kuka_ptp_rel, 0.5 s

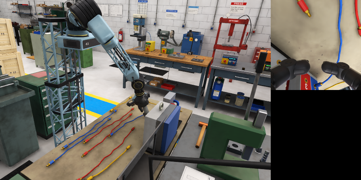R joints 51 79 37 103 -63 21 -113, 642 -115 106, 10 32 -94, -73 67 15, 20, tips 0 -23 158, 30 116 165, 0 20 160, -30 123 158. Torso joints 881. Base. Camera 925 -1160 746, -29 87 -40, 94 34 5

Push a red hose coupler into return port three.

PTP_REL {A1 10.26, A2 4.30, A3 5.98, A4 -2.57, A5 -0.76, A6 10.46, A7 -27.66}
GRIP(20.1)
SET_index({index_x 0.0, index_y 2.9, index_z -2.5})
